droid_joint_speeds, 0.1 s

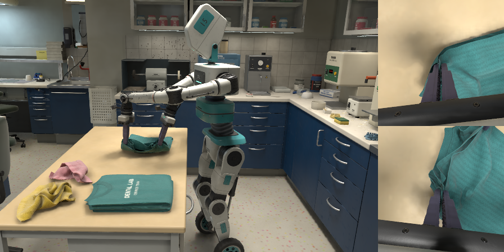R joints 65 -5 -86 92 -135 96 89, 412 108 873, 34 2 -94, 6 -100 0, 6. L joints 80 3 -89 46 82 -80 14, 599 40 872, 5 -3 -100, -49 -87 0, 5. Torso joints 398. Base. Camera 742 1799 1442, -28 -92 -26, -96 28 2

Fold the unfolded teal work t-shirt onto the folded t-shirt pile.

[0.05, 0.03, 0.06, 0.10, 0.06, 0.09, 0.02, 0.96, 0.07, -0.05, 0.01, -0.01, 0.00, -0.09, 0.08, 1.00, 0.001, 0.000, 0.000, 0.00]
